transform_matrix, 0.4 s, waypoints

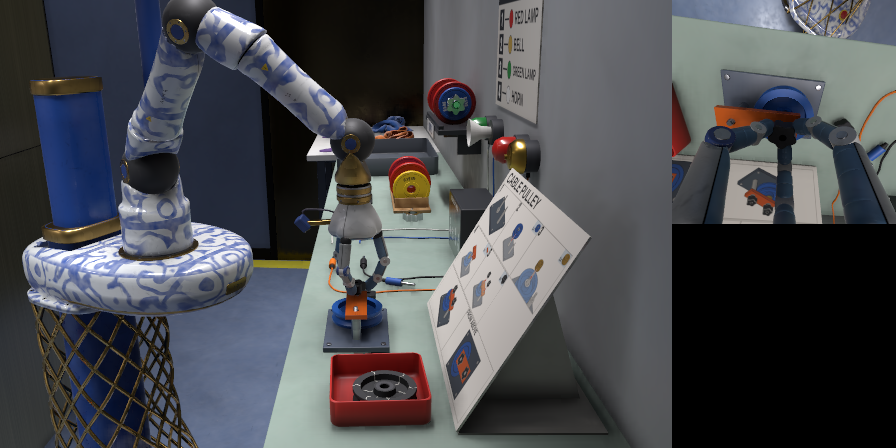R 505 38 933, 1 0 -100, -9 100 0, 24, tips 0 -20 146, 18 10 146, -17 11 146. Base. Camera 1038 -883 1345, -51 82 -27, 85 52 -3
matrix: -0.996 -0.089 0.005 0.505 -0.089 0.996 -0.001 0.038 -0.005 -0.002 -1.000 0.933; gripper: 0.024; thumb: 0.000 -0.020 0.146; index: 0.018 0.010 0.146; middle: -0.017 0.011 0.146
base: 0.000 0.000 0.000

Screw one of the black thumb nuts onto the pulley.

matrix: -0.672 0.740 0.002 0.506 0.740 0.672 -0.004 0.036 -0.004 -0.001 -1.000 0.931; gripper: 0.009; thumb: 0.000 -0.010 0.142; index: 0.006 0.001 0.140; middle: -0.006 0.001 0.140
